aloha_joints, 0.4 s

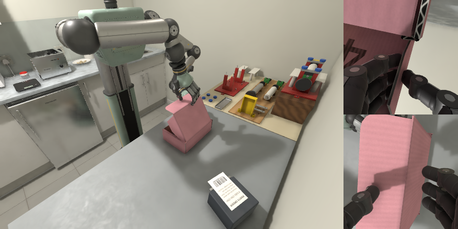R joints 96 18 -94 93 -73 3 154, 552 21 228, 10 23 -97, 97 19 14, 55, tips 0 -37 145, 23 36 147, 0 36 147, -23 36 147. L joints 47 43 -115 109 72 -32 -43, 559 122 129, 96 -25 -15, 23 97 -12, 0, tips 0 9 144, 23 -6 146, 0 -7 147, -23 -8 146. Torso joints 841. Base. Camera 954 -491 613, -57 57 -59, 73 69 -4
[0.817, 0.743, -2.003, 1.911, 1.258, -0.565, -0.754, 0.00, 0.000, 0.009, 0.144, 0.023, -0.006, 0.146, 0.000, -0.007, 0.147, -0.023, -0.008, 0.146, 1.668, 0.313, -1.633, 1.618, -1.281, 0.051, 2.689, 0.44, 0.000, -0.037, 0.145, 0.023, 0.036, 0.147, 0.000, 0.036, 0.147, -0.023, 0.036, 0.147, 0.841, 0.000, 0.000, 0.000]

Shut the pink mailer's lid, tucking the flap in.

[0.805, 0.747, -1.984, 1.909, 1.238, -0.559, -0.754, 0.00, 0.000, 0.006, 0.143, 0.023, -0.005, 0.145, 0.000, -0.005, 0.146, -0.023, -0.006, 0.145, 1.658, 0.313, -1.638, 1.619, -1.276, 0.038, 2.702, 0.39, 0.000, -0.032, 0.144, 0.023, 0.032, 0.146, 0.000, 0.033, 0.146, -0.023, 0.033, 0.147, 0.841, 0.000, 0.000, 0.000]
